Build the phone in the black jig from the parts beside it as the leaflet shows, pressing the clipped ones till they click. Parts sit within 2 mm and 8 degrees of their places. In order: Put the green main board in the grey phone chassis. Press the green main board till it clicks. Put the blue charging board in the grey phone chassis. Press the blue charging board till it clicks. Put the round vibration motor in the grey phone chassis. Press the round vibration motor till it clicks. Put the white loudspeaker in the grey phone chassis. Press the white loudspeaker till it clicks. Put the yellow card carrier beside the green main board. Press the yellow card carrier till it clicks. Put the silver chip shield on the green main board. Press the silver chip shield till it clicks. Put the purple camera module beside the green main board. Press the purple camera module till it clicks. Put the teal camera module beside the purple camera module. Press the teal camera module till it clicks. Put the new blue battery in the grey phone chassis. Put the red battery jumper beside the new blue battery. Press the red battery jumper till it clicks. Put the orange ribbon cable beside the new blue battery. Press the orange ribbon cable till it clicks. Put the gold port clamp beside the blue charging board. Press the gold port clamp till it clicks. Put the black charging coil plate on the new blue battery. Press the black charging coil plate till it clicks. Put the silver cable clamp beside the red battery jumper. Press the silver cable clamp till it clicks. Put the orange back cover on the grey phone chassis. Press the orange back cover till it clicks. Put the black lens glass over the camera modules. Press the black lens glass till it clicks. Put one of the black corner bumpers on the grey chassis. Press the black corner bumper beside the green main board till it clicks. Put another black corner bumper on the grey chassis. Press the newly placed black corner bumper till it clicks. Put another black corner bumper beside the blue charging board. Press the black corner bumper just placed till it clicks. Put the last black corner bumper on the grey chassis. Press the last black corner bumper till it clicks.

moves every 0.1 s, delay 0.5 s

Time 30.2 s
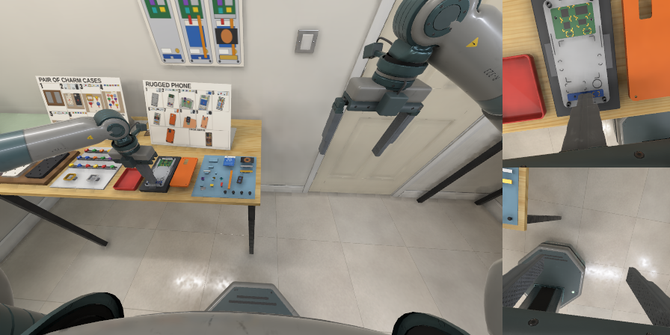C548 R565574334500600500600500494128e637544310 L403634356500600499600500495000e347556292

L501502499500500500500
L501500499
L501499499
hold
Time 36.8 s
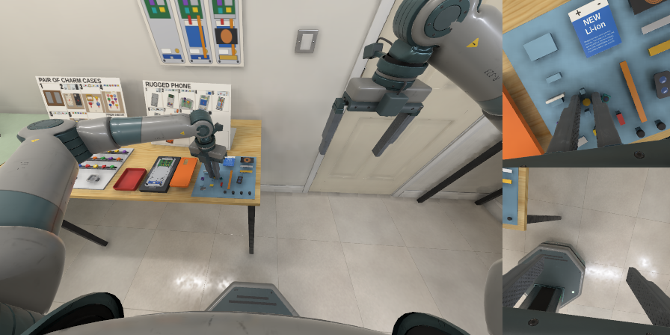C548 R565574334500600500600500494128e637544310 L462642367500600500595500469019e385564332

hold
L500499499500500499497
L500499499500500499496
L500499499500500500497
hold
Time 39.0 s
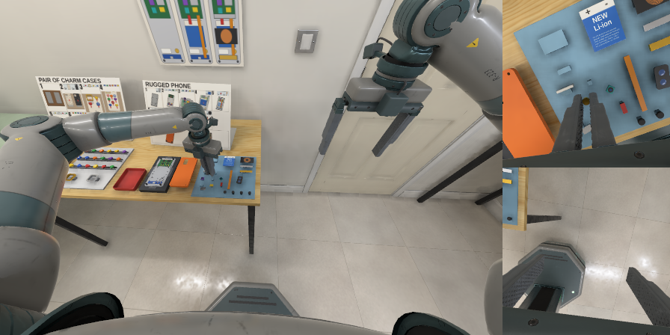C548 R565574334500600500600500494128e637544310 L455633367500600500596500472011e377559327

L434504491499490501500
L445511492500492501500
L460515494500494501500
L476514496
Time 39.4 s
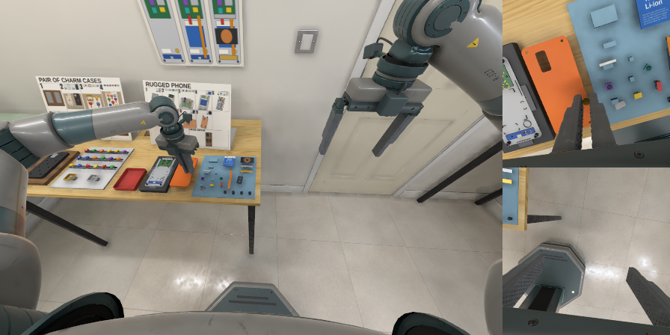C548 R565574334500600500600500494128e637544310 L433629364501600500598499482011e361556313

L489509497
L497503498500499500500
L500500499
hold
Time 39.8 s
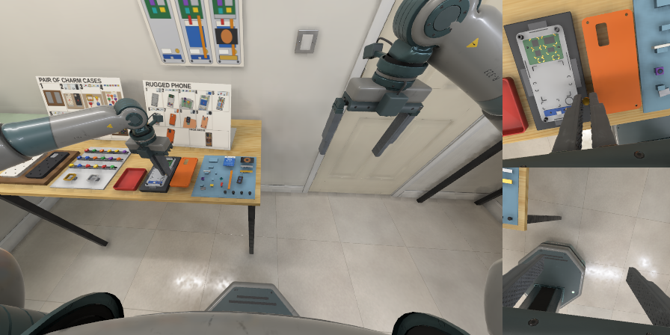C548 R565574334500600500600500494128e637544310 L412631362501600500600499492011e352556300

hold
hold
hold
L502499499
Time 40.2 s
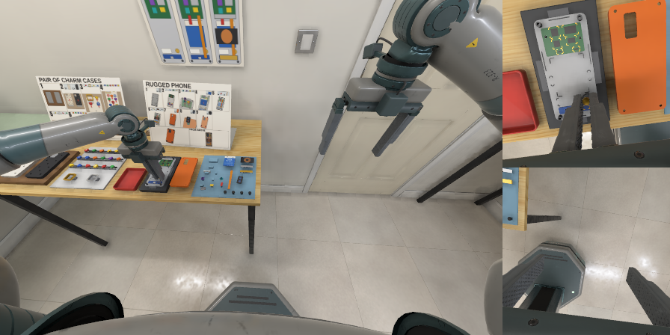C548 R565574334500600500600500494128e637544310 L408634361500600500600500495011e351557298

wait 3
L501502499500500500495
L501505499500500500495
L500507499500500500495
L500506500
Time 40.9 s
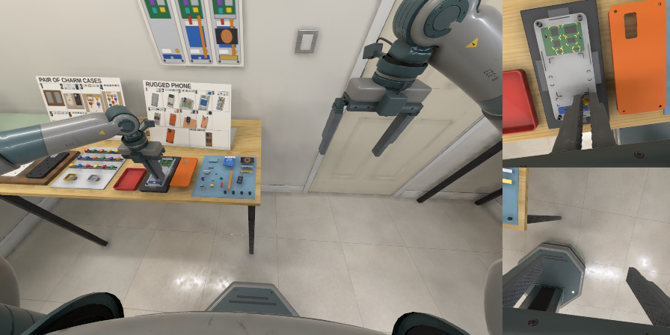C548 R565574334500600500600500494128e637544310 L408634361500600500600500495011e351557298

hold
L501501499500500500514
L501499499500500500506
hold
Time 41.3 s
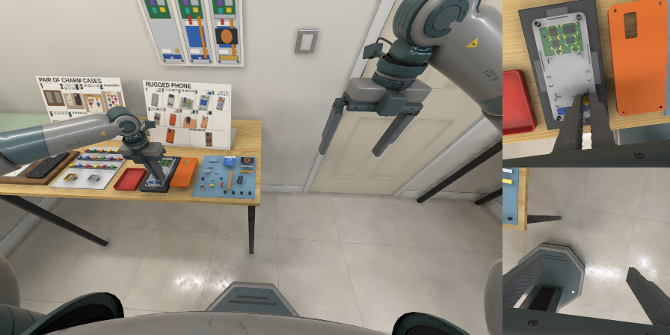C548 R565574334500600500600500494128e637544310 L408636361500600500600500495010e351558299

L500499499
L500498499
L500495499
L500491499
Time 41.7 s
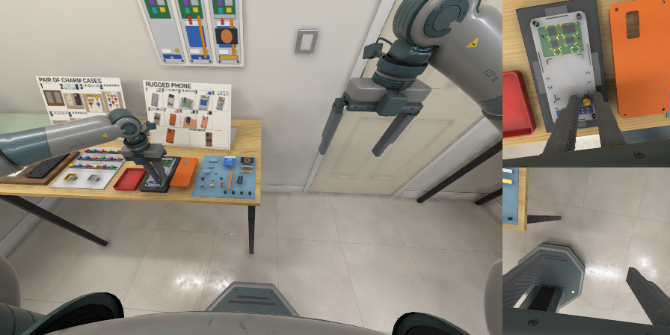C548 R565574334500600500600500494128e637544310 L408637361500600500600500495016e351558299

L501492499
L502495498
hold
hold
hold
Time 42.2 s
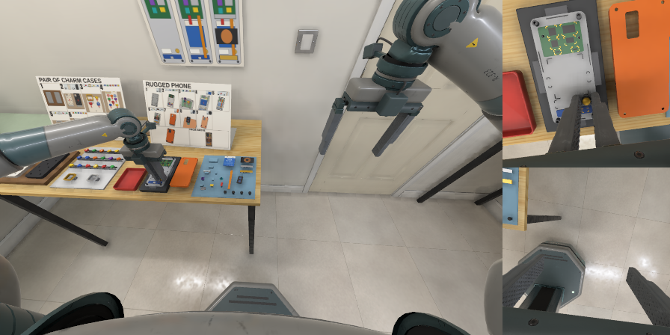C548 R565574334500600500600500494128e637544310 L408636361500600500600500495016e351558298

L501498499501500500484
hold
hold
L500499499
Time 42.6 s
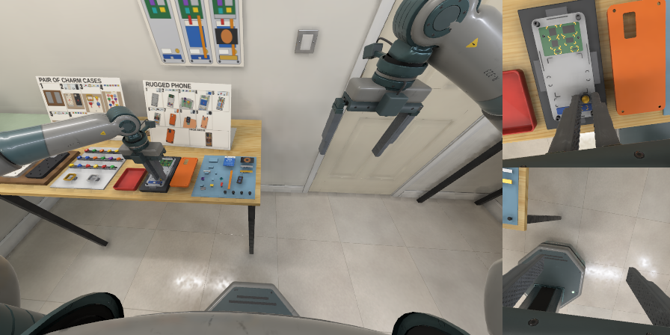C548 R565574334500600500600500494128e637544310 L408635361500600500600500495016e351557298

L500501499
L500503499
L500506499
L501508499
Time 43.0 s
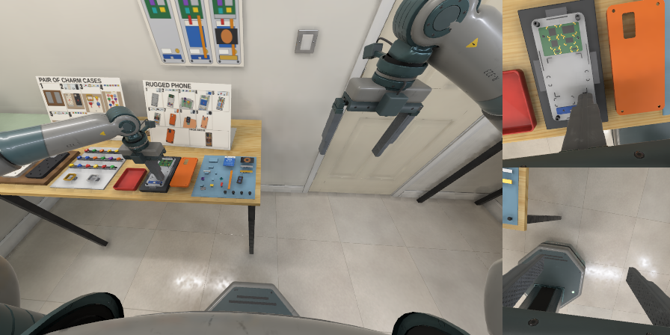C548 R565574334500600500600500494128e637544310 L408634361500600500600500495000e351557298

L501508499
hold
L501504499
L501501499
L500500499499500500500
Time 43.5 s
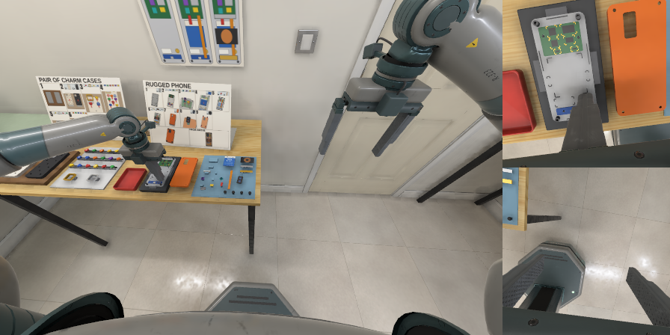C548 R565574334500600500600500494128e637544310 L408636361500600500600500495000e351558298

hold
hold
hold
L501502499
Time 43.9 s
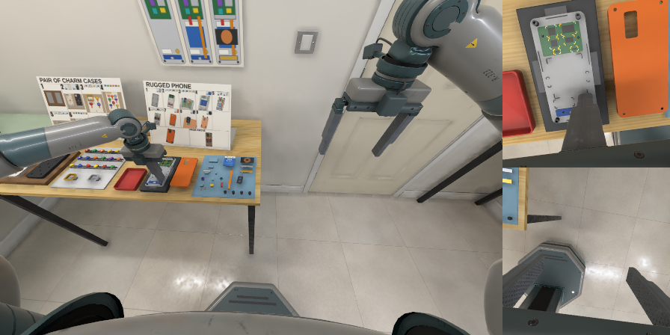C548 R565574334500600500600500494128e637544311 L408636361500600501600500495000e351558299

L501505499
hold
hold
hold
L501502499e501498502
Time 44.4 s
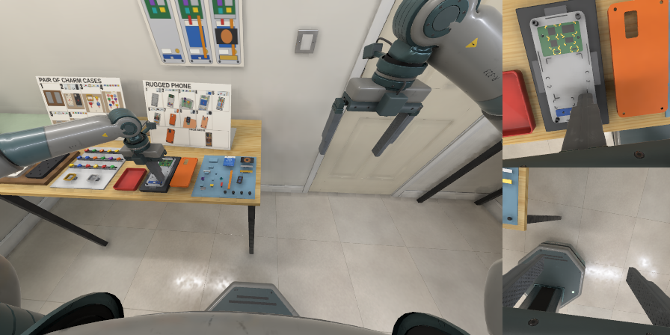C548 R565574334500600500600500494128e637544310 L408636361500600500600500495000e351558299

L500500499
hold
hold
hold
L501496499
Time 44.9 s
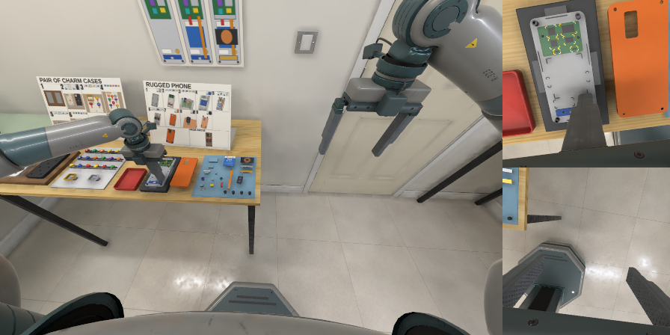C548 R565574334500600500600500494128e637544311 L408636361500600500600500495000e351558299

L502491499500500500535
L509484502
L520481505
L535483510
L547488513
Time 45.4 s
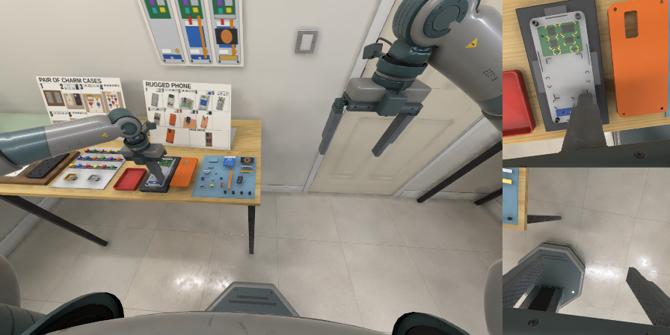C548 R565574334500600500600500494128e637544310 L408636361500600500600500495000e351557299

L555493516
L558497517e538501544
L559502517
L559506517501499500500
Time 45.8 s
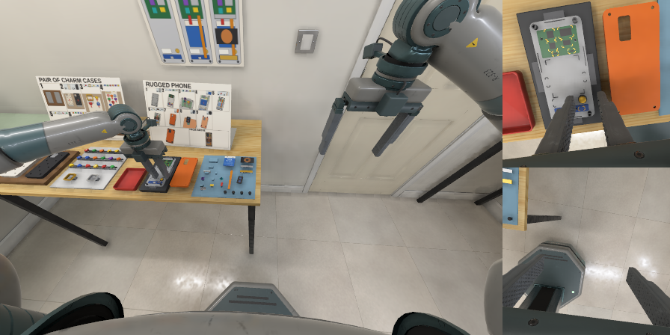C548 R565574334500600500600500494128e637544310 L412632362500600500600500495035e354556303

L555511515
L549515514
L537517510
L524517506
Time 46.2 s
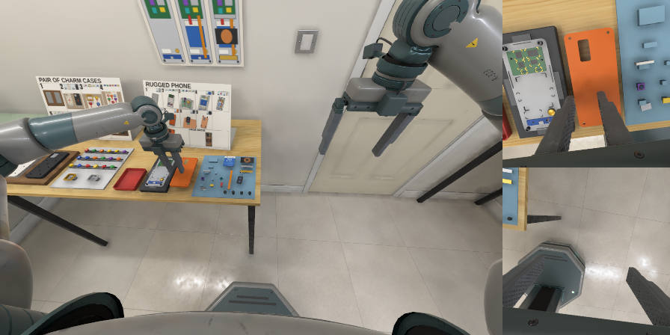C548 R565574334500600500600500494128e637544310 L430630367500600499600500495035e365557316

L512512502
hold
L501501500
hold
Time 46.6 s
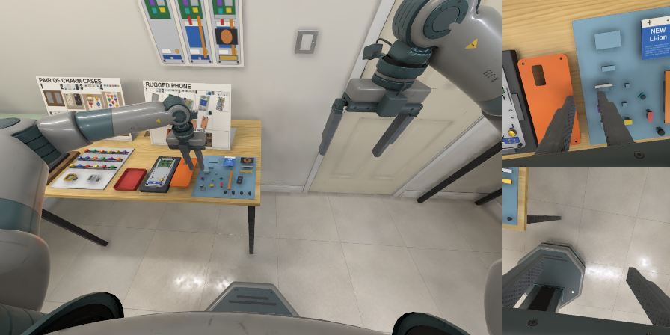C548 R565574334500600500600500494128e637544310 L448634373500600500600500496035e378560327

hold
hold
hold
L499499499
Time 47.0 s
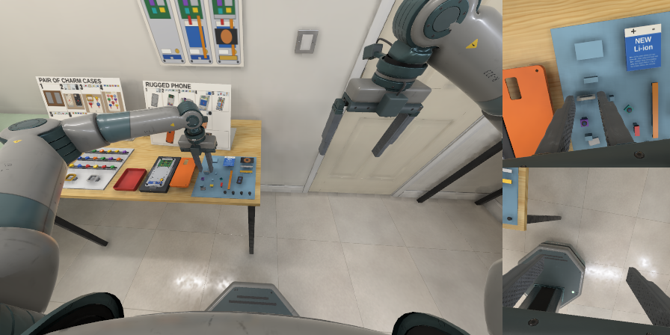C548 R565574334500600500600500494128e637544310 L452638374500600500600500496035e381562329

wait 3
L499499498493500500500
L499498497487500501500
L500497497482500501500
L501496496480500501500
L500496496480500501500
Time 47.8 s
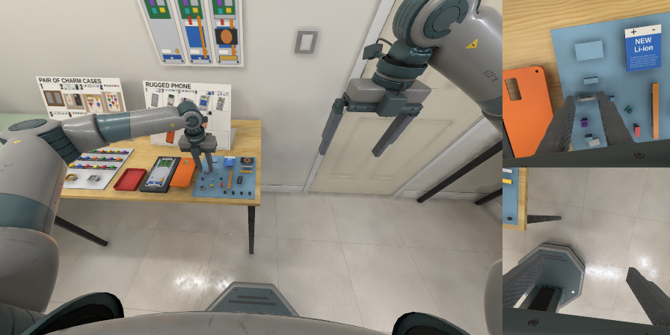C548 R565574334500600500600500494128e637544310 L452638374500600500600500496035e380562329

L500496496480500501500
L500497496480500501500
L500497496480500501500
L500497496480500501500
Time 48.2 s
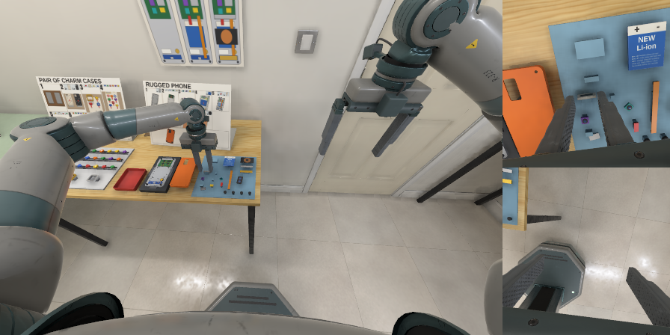C548 R565574334500600500600500494128e637544310 L452638373499598483600500496035e386562332

L500498496481500501500e537503515
L500503497487500500500e529501512
L500507498493500500500
L499508498
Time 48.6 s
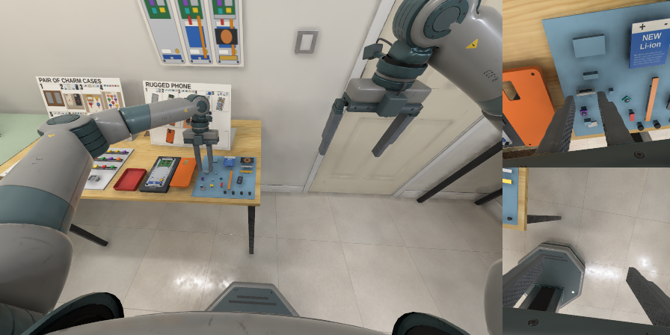C548 R565574334500600500600500494128e637544310 L452637372498592460600500496035e396564337

L500507498e506500502
L500504499e505500502
hold
hold
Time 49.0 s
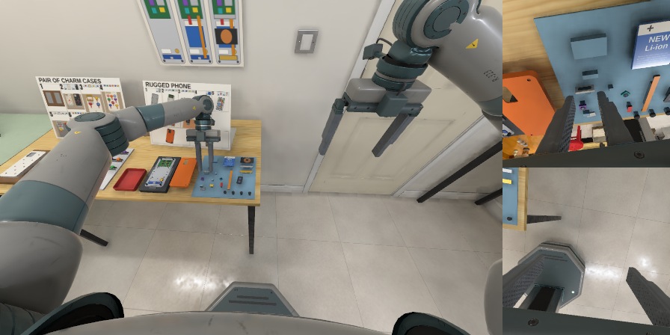C548 R565574333500600500600500494128e637544310 L452638372498583444600500496035e404565341

L499499499500500500497
L499499499
L499499499500500500497
hold
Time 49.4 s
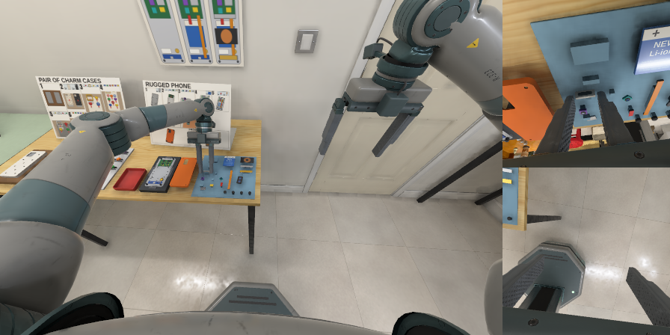C548 R565574334500600500600500494128e637544310 L452639372498583444600500496035e405565341

L500499499501500500497
hold
L500498499
L500492499500500500500
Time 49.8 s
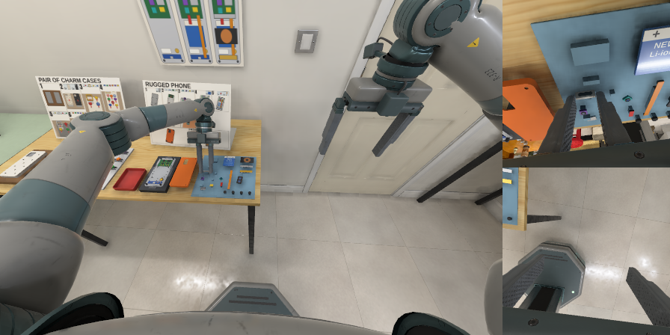C548 R565574334500600500600500494128e637544310 L452639372498583444600500496030e405565341

L499487499501500500500
L499488499507500500500
L500494498514500500500
L503499499519500499500
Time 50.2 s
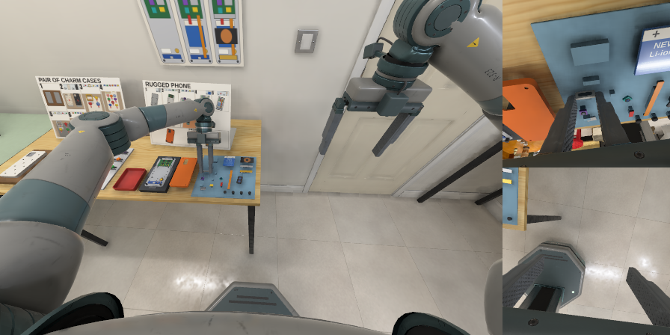C548 R565574334500600500600500494128e637544310 L452639372498583444600500496030e405564341

L507501500521500499500
L512503503521500499500
L517504505522500499500
L521505506522500499500
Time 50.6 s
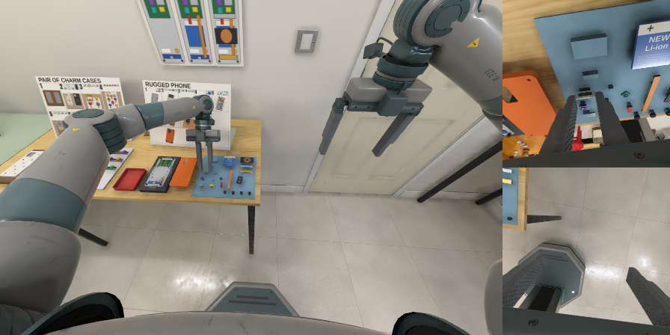C548 R565574333500600500600500494128e637544310 L452636372498587450600500496030e401561340

L523505507522500498500
L523503507521500498500
L521501507521500498500
L517501505522500499500e494497497
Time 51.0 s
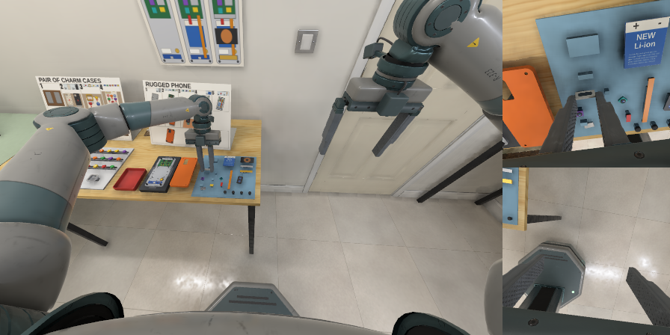C548 R565574334500600500600500494128e637544310 L455637373498596473600501496030e393559336

L513502503521500499500
L508504501515500499500
L504505500
L501504500
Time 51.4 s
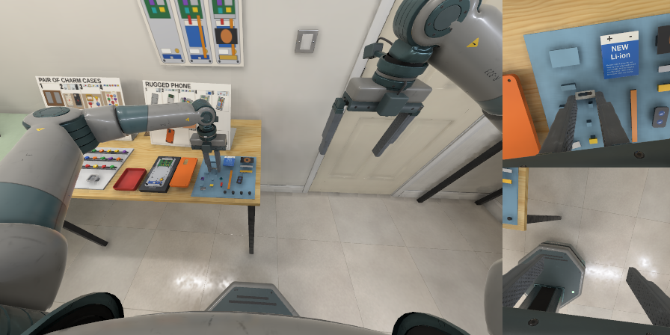C548 R565574334500600500600500494128e637544310 L463639375499600498600501496030e390558335

L499503500501500499506
hold
L499500499500500500500
hold
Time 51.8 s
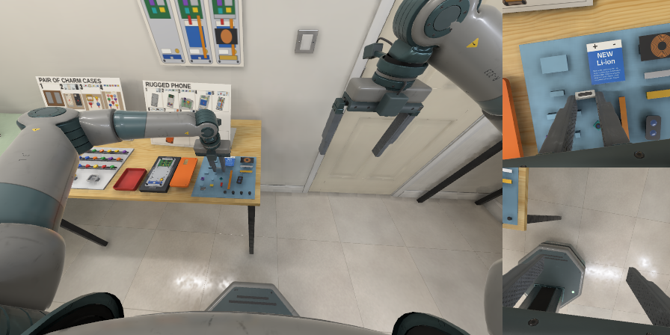C548 R565574334500600500600500494128e637544310 L466640376500599517600500496030e388558334

hold
L500499499
hold
hold
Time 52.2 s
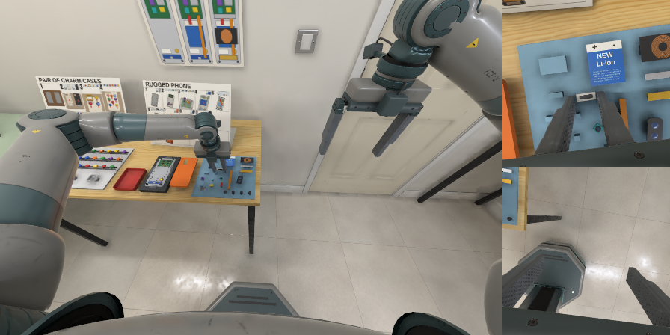C548 R565574334500600500600500494128e637544310 L466641377501598518600500496036e388559334

L500493500495500500500
L500488502491500500500
L500487504487500500500
L501491504486500500500
L500495502490500500500
hold
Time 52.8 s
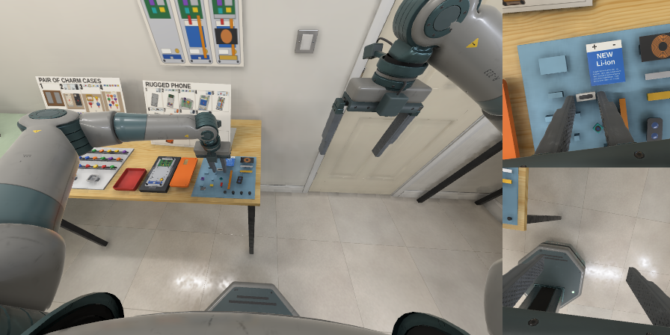C548 R565574334500600500600500494128e637544310 L466641376501599517600500496036e388559334

hold
hold
hold
hold
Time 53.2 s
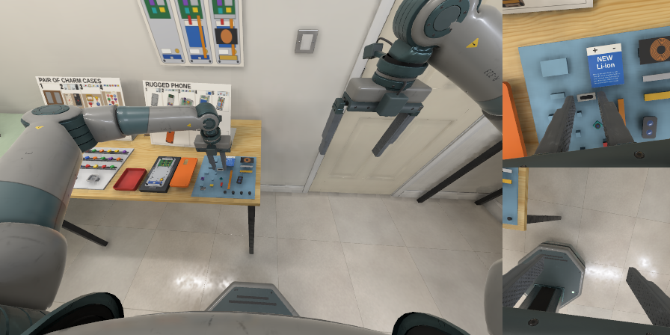C548 R565574334500600500600500494128e637544310 L466638378500600503600500496036e392557336

L501505499
L501511499
L500512499
hold
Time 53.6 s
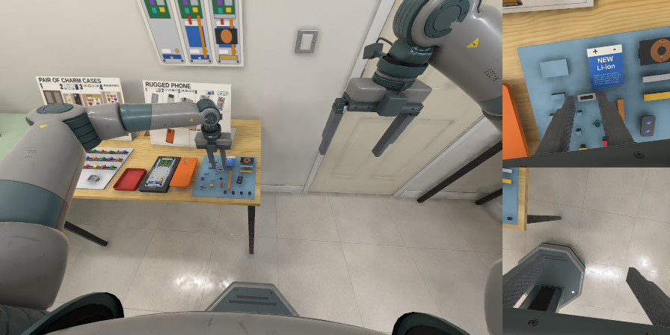C548 R565574334500600500600500494128e637544310 L466638378500600500600500496036e393557337

L499503499
L500501499
L500500499500499500497
L500499499500499501496
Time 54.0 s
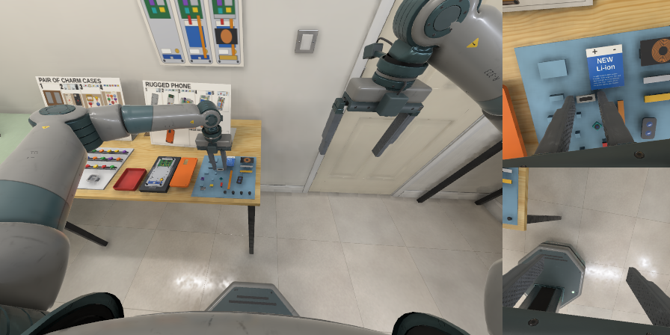C548 R565574334500600500600500494128e637544310 L466641378500600500600500496036e393558337

L500499499500500500497
hold
L499499499500500500497
hold
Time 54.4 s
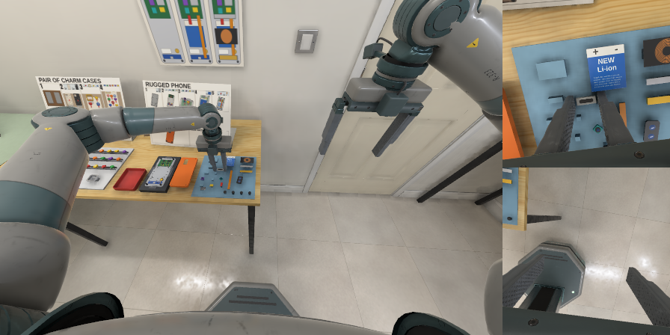C548 R565574334500600500600500494128e637544310 L466642378500600500600500496033e393559337

hold
L500495500
L500492500
L500488499
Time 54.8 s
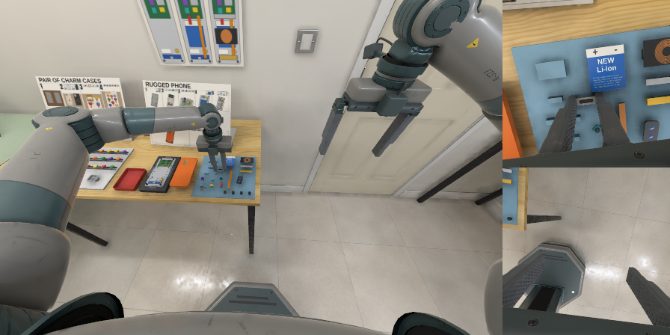C548 R565574334500600500600500494128e637544310 L466642378500600500600500497030e393559337

L498487498
L491482497
L481479494
L466477491
L452480487
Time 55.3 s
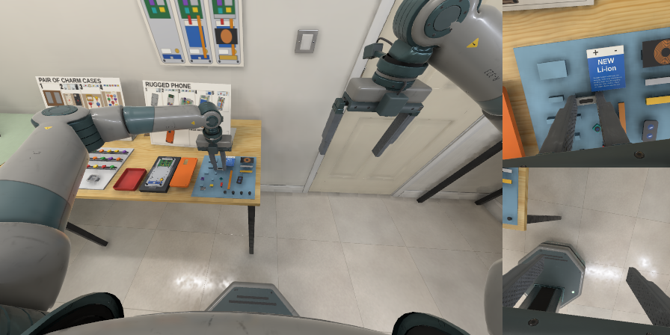C548 R565574334500600500600500494128e637544310 L466640378500600500600500497030e393558337

L443483484500501500500
L440486483e454491467
L439489483e456493465
L438492483e457492463
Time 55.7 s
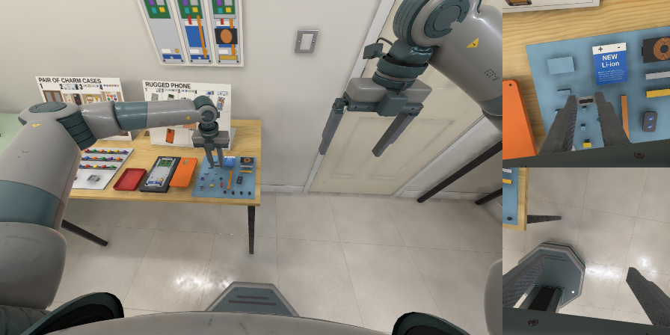C548 R565574334500600500600500494128e637544310 L461634377500600500600500497030e388555334

L438494483e460495461
L438496483
L438499483499501500500
L438502483
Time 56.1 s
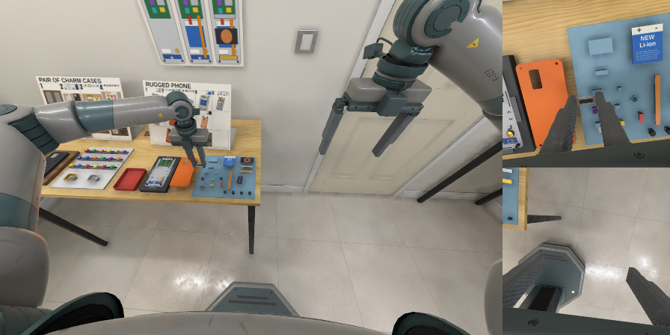C548 R565574334500600500600500494128e637544310 L442629372500600501600500496030e372552323

L441507483
L447511485
L461514488
L474515493
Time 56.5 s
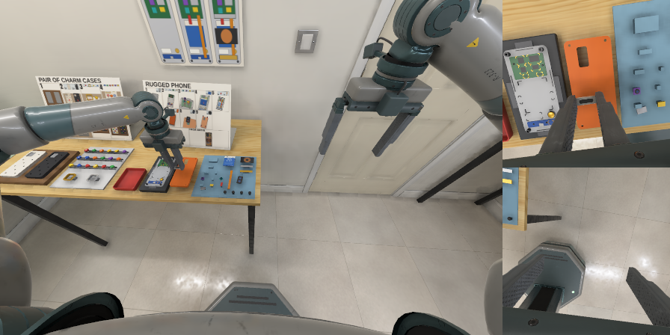C548 R565574334500600500600500494128e637544310 L421627367500600500600500495030e358550309

L487511496
L495506498500500501500
hold
hold
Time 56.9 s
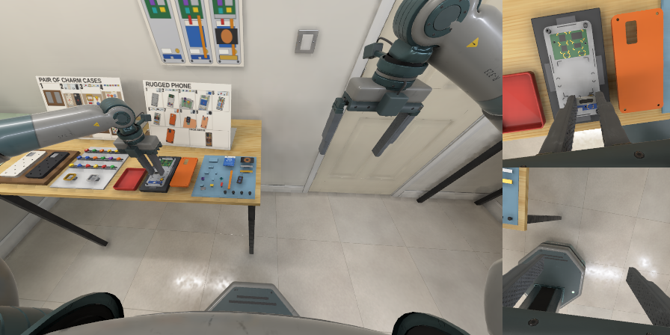C548 R565574334500600500600500494128e637544310 L403631362501600500600499495030e349552296

hold
hold
hold
L501498499
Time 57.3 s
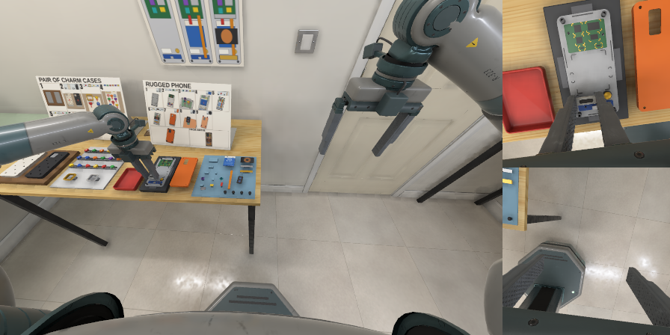C548 R565574334500600500600500494128e637544310 L399634361500600500600500495030e348553294

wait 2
L502502499500500500490
L502506499500500500490
L501507499500500500490
L500506499
L500504499
L501502499501500500514
L501500499501500500504
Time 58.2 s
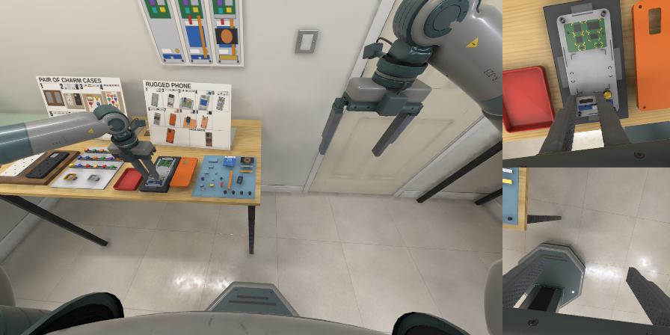C548 R565574334500600500600500494128e637544310 L400634361500600500600500495029e348553295

hold
hold
L501498499
L500494499
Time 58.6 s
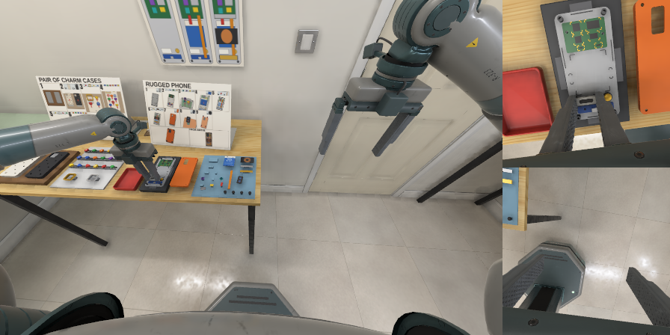C548 R565574334500600500600500494128e637544310 L400636361500600500600500495030e348554295

L501490499
L509491498
L516494497
L515498498e505497509
